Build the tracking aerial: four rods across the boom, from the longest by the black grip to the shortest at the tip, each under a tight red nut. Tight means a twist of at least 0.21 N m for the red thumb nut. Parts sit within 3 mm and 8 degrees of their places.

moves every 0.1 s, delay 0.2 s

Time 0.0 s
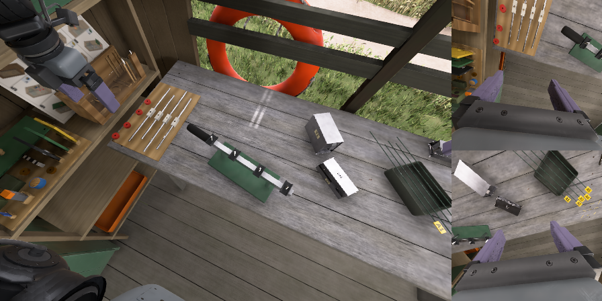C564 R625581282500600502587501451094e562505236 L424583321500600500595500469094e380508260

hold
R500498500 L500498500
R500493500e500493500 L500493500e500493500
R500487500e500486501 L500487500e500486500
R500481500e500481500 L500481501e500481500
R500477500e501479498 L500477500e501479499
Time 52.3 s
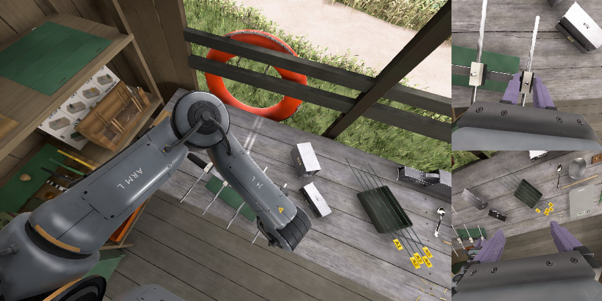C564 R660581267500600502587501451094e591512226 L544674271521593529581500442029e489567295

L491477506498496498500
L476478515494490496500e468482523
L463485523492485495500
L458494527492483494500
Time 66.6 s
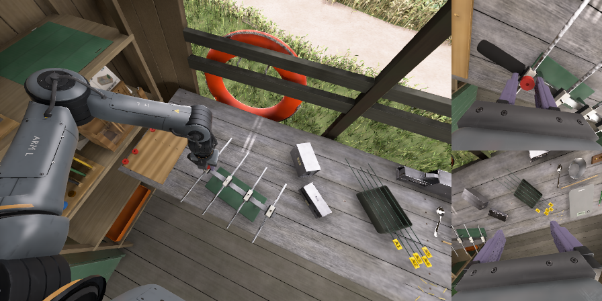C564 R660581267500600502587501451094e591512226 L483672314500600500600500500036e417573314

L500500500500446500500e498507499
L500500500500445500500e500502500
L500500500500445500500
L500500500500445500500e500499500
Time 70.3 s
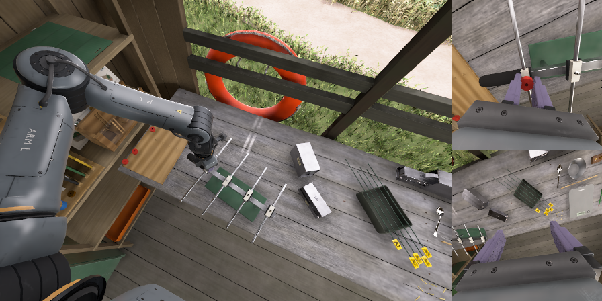C564 R660582267500600502587501451094e591512227 L483673314500600500537500407025e422562315

L498499500500555501500
L498499500500554501500
L498499500500555501500e500502500
L498499500500555501500
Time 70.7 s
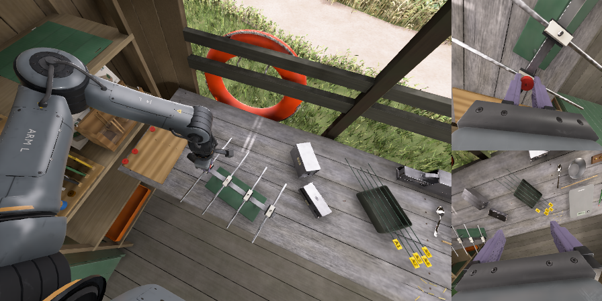C564 R660581267500600502587501451094e591512226 L483672314500600500456500410025e422561315

L498499501500554500500
L498499501500553501500
L499499501500550501511e516477499
L498499501500532501500e516476499
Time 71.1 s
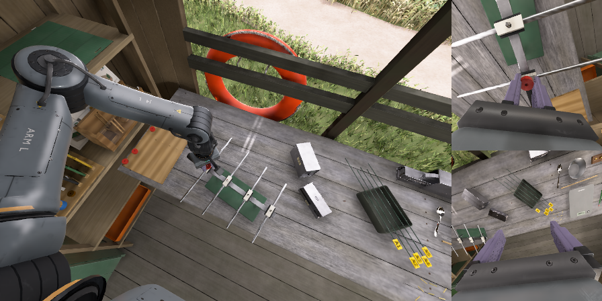C564 R660581267500600502587501451094e591512226 L483672314500600500407500463025e422561315

hold
L500499501500483500500
L501500500500459500500e490515501
L500500499500447500500
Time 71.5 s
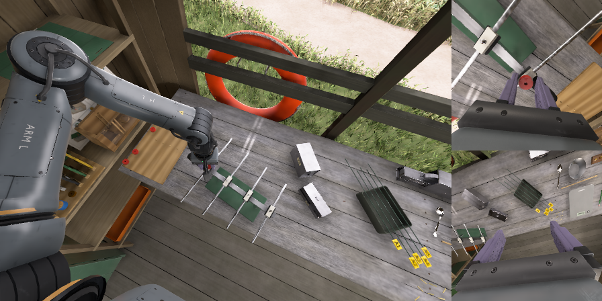C564 R660582267500600502587501451094e591512226 L483672314500600500401500489036e426556315

L500500500500445500500
L500500500500446500500
L500500500501446500500
L500500500501445501500
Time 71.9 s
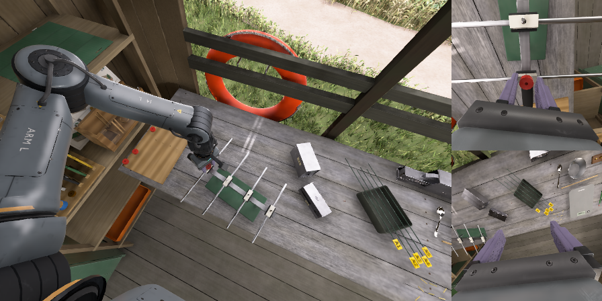C564 R660581267500600502587501451094e591512226 L483672314500600500440500420036e421562315

L500500500500445500500
L500500500500445499500
L500501500500446500500e496509500
L501501500500446500500
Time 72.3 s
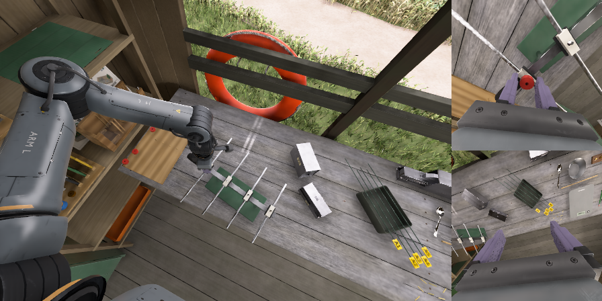C564 R660581267500600502587501451094e591512226 L483672314500600500520500402036e419567315

L501500500500445500500e498506500
L499500500500445500500e499502500
L500499500500446500500
L500500500500446500500
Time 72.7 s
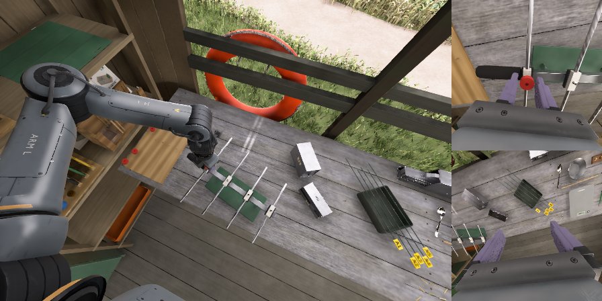C564 R660581267500600502587501451094e592512226 L483671314500600500586500449036e418569315

L500501500500445500500e497508499
L500500500500445500500
L501500500500445500500
L500500499500445501500e500507500
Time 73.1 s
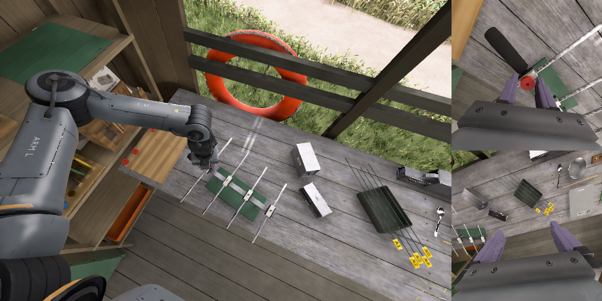C564 R660582267500600502587501451094e591512226 L483672314500600500596500529036e416574314

L500500499500445501500
L500499500500446500500e500501500
L500500500500446500500
L500500501500445500500e500497500
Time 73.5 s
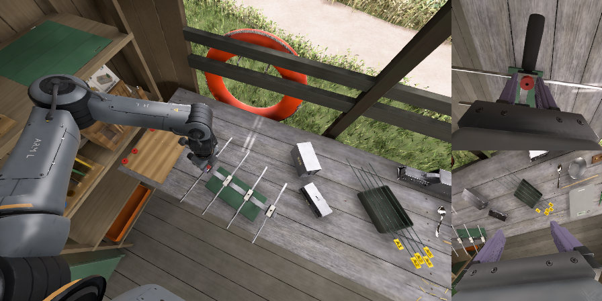C564 R660580267500600502587501451094e592512226 L483671314500600500543500590036e416575314

L500501500500445500500e500497500
L500500501501446500500
L500500499500445500480e500500500
L499500499500445500500e502495501
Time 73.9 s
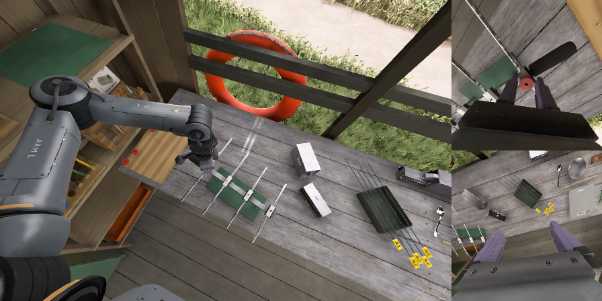C564 R660581267500600502587501451094e591512226 L483672314500600500461500592036e416576314

L500500501500447500500
L500500500500464500500
L500500500500486500500
hold
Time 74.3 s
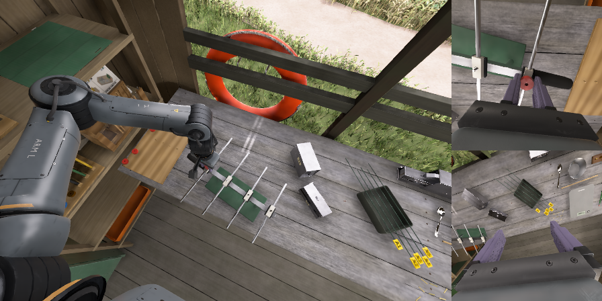C564 R660581267500600502587501451094e591512226 L483672314500600500410500544026e416576314

hold
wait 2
L499500500500523500500e502493501
L499500500500547500500
L499500500500554500500
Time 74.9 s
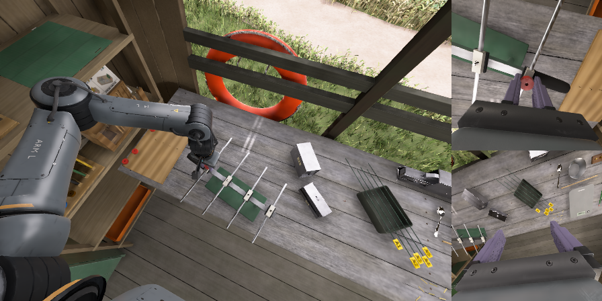C564 R660581267500600502587501451094e591512226 L483672314500600500411500546026e416575314

L499499500500555500500
L499499500500555500500e503490501
L499499500500554501500
L500499500500555501500
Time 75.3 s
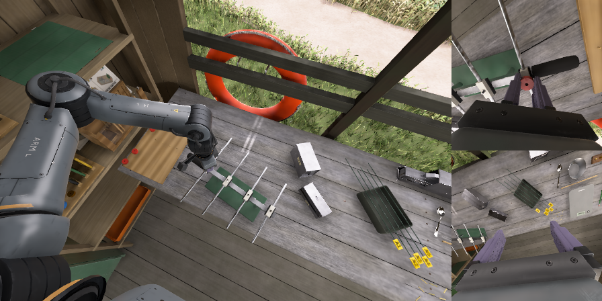C564 R660581267500600502587501451094e591512226 L483672314500600500473500596026e417571314

L500499500500555500500e504491501
L500499500500555500500
L500499500500555500500e504488501
L500499499500555500500
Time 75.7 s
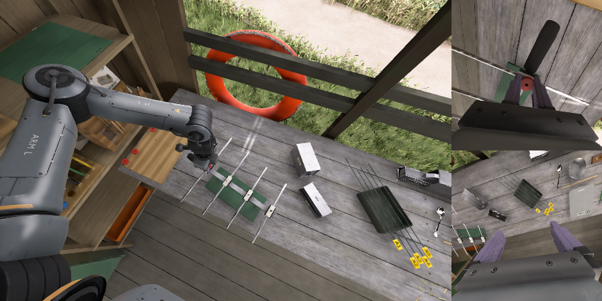C564 R660581267500600502587501451094e591512226 L483672314500600500554500584025e419568315

L500499499500555500500
L500499499500554500500e505489500
L499499499500555500500
L499499499500555500500
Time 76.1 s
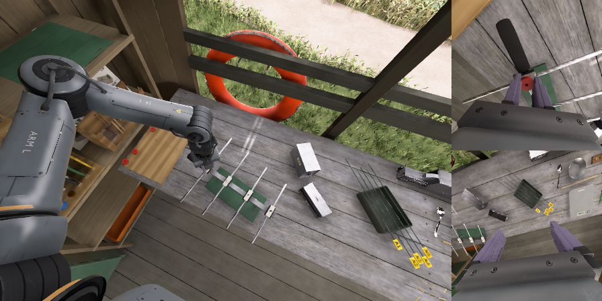C564 R660581267500600502587501451094e591512226 L483672315500600500599500517025e421563315

L499499499500555500500e501498500
L498499499500555501500
L498499499500555501500e501501500
L498499499500555501500
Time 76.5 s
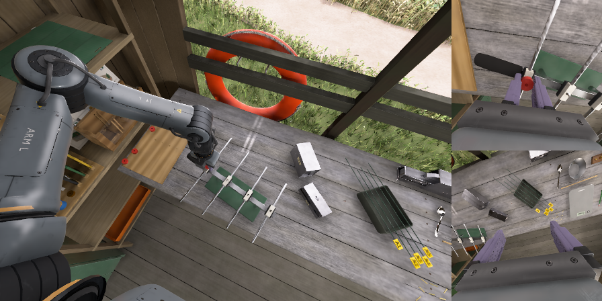C564 R660581267500600502587501451094e591512226 L483672314500600500578500438025e422561315

L498499499500555501500e500499500
L498499500500555501500e497503500
L497499500500555501500
L497499500500554501500e500499500
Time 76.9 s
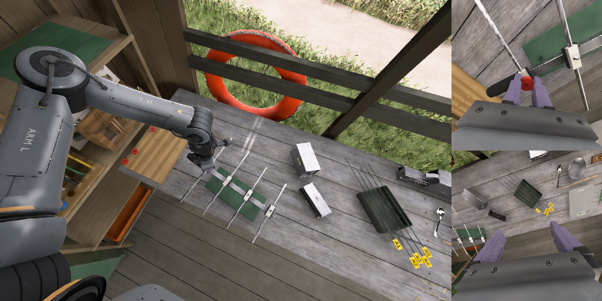C564 R660581267500600502587501451094e591512226 L483672314500600500506500400025e422562315

L497499501500555501500e499500500
L498499501500555501500
L498499501500555501500
L498499501500555501500
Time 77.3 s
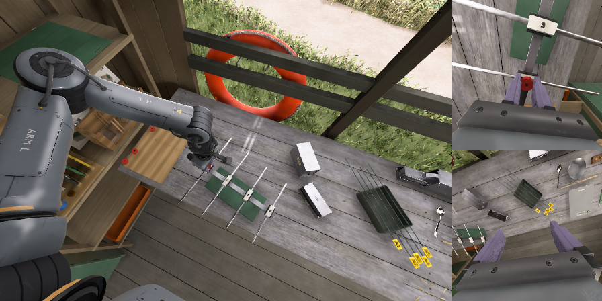C564 R660581267500600502587501451094e591512226 L483672314500600500430500429025e422561315

L498499501500550501511e514477499
L498499502500531501500e514477499
L498499502500506501500
L499499502501478501500
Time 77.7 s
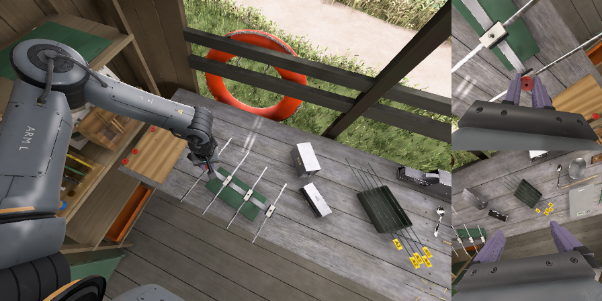C564 R660581267500600502587501451094e591512226 L483672314500600500400500492025e425556315

L499499502501455500500e487517501
L499499501500446500500
L499500499500445500500
L501500500500446500500
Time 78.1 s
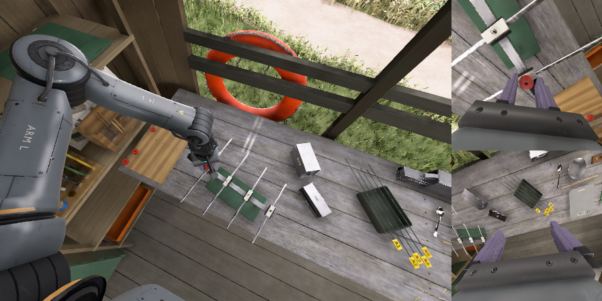C564 R660581267500600502587501451094e591512226 L483672314500600500410500457036e423560315

L500501500500445500500
L500500500500445500500
L500500500500445500500
Re500500499 L500500500500445500500e497508500
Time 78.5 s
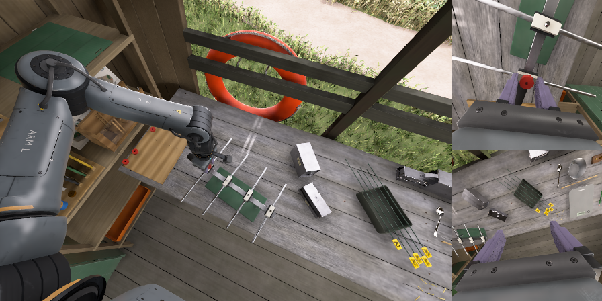C564 R660581267500600502587501451094e591512227 L483672314500600500472500404036e420565315

L500500500500446500500
L501500500500446500500
L500500500500445500500e498506500
L500500500500445500500e499502500
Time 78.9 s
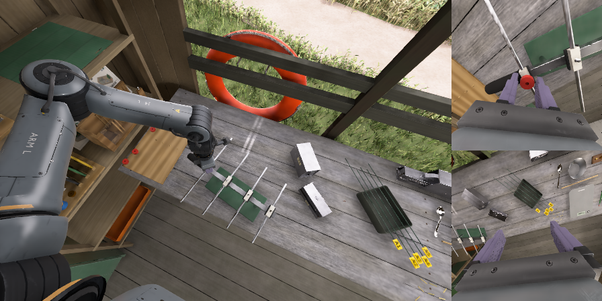C564 R660581267500600502587501451094e591512226 L483672314500600500552500415036e418569315

L500500500500445500500
L500500500500445501500
L500500500500446501500e500507500
Re500500500 L500500500501446500500
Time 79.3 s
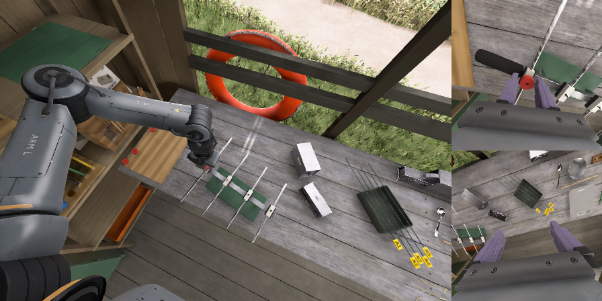C564 R660581267500600502587501451094e591512226 L483672314500600500598500482036e417572314

L500500499501445500500
L500500500500445500500
L500501500500446500500
L500500500500446500500e500502500
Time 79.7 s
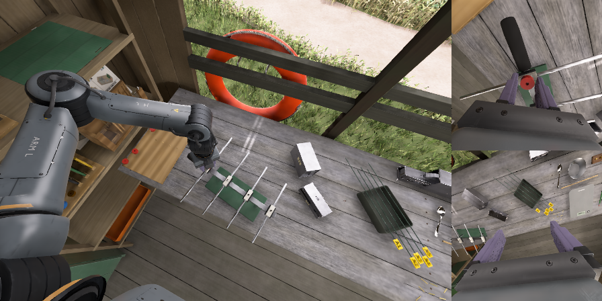C564 R660581267500600502587501451094e591512226 L483672314500600500579500561036e416575314

L500500500500445500500e499499500
L500500500500445500500e502494501
L500500500500445500500
L500500500500445500500
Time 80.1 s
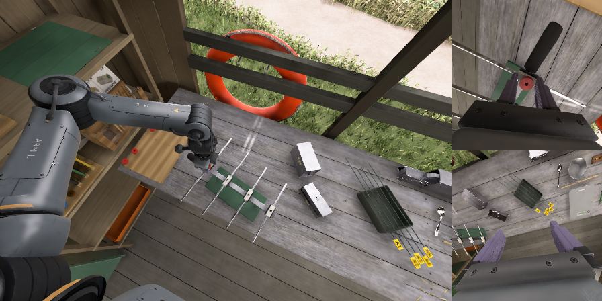C564 R660581267500600502587501451094e591512226 L483672314500600500508500600036e416574314

L500500499500445500480e500498500
L500500500500445500500e502493501
L500499501500450500500
L499501499500469500500
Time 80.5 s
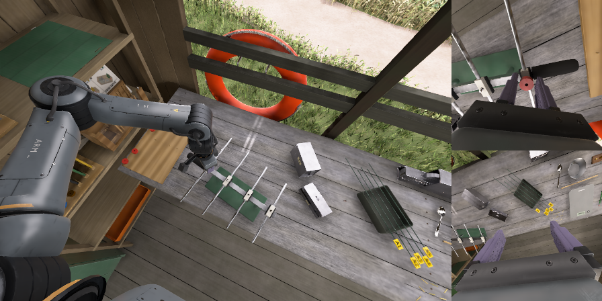C564 R660581267500600502587501451094e592512226 L483672314500600500439500579036e416575314

L499500500500489500500
hold
hold
hold
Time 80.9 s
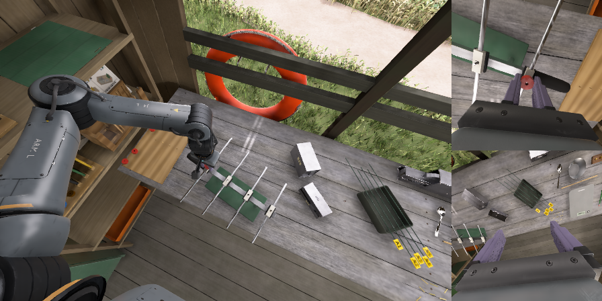C564 R660580267500600502587501451094e592512226 L483671314500600500409500542026e416575314

hold
L499500500500523500500
L499500500500547500500
L499500500500555500500e503491501
L499500500500555500500
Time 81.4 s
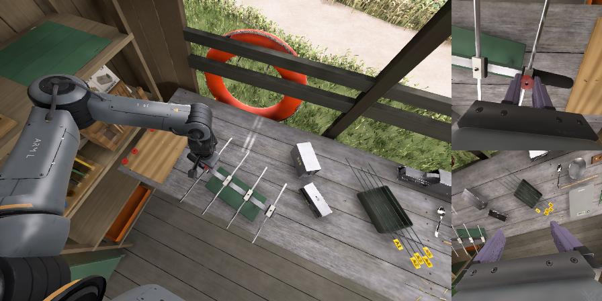C564 R660580267500600502587501451094e592512226 L483671314500600500428500570026e416574314

L499500500500555500500
L499500500500556500500e506489502
L499500500500555500500
L499500500500555500500
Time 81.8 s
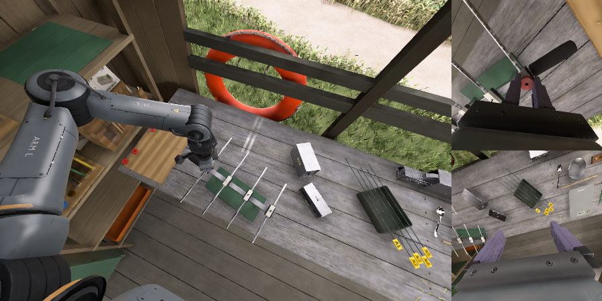C564 R660581267500600502587501451094e591512226 L483672314500600500504500600025e417570314

L499500500500555500500
L499500500500555500500e505488501
L499500500500555500500
L499500500500555500500
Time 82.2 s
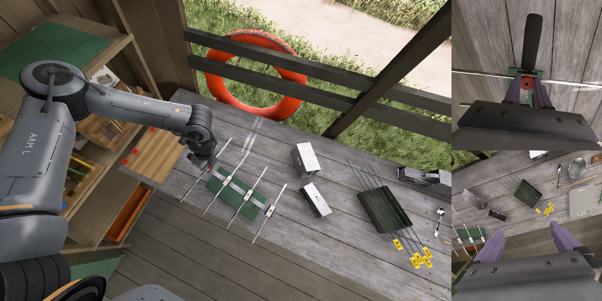C564 R660581267500600502587501451094e591512226 L483672314500600500570500571025e418568315

L499500500500555500500
L499500500501555500500e507488500
L499499500501554500500
L499499500500555500500e500498500
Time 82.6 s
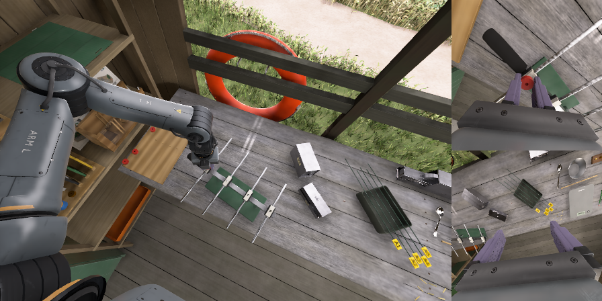C564 R660581267500600502587501451094e591512226 L483672314500600500599500485025e421562315

L499499500500555501500
L499499500500554501500e499504500
L498499500500555500500
L498499500500555500500
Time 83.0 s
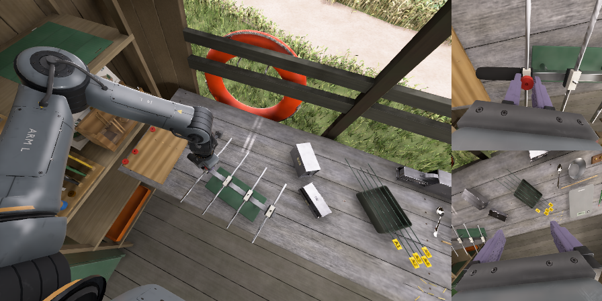C564 R660581267500600502587501451094e591512226 L483672314500600500555500417025e422562315

L498499500500555501500e501501500
L498499500500555501500
L498499500500555501500e501501500
L498499500500555501500
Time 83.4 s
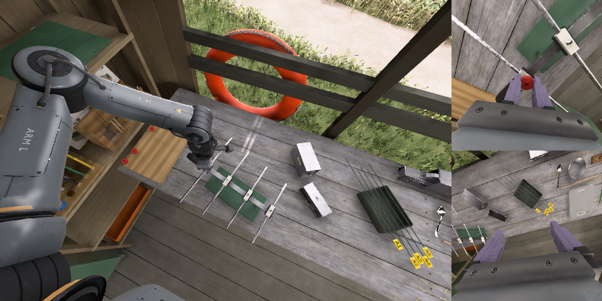C564 R660580267500600502587501451094e592512226 L483671314500600500475500403025e422561315

L498499500500555500500
L498499501500555500500
L498499501500555501500
L499499501500551501511e515479499
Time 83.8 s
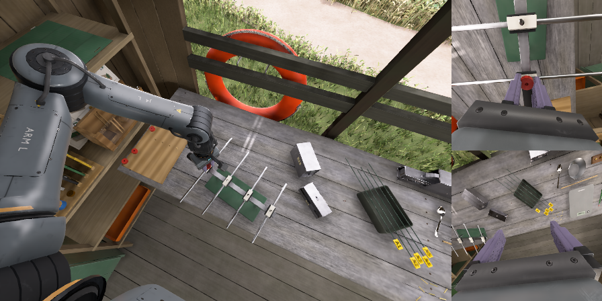C564 R660580267500600502587501451094e592512226 L483671314500600500417500445025e422560315

L499499501500531501500e515479499
L498499501500506501500
L499499501500478500500
L501500500501456500500e489518501
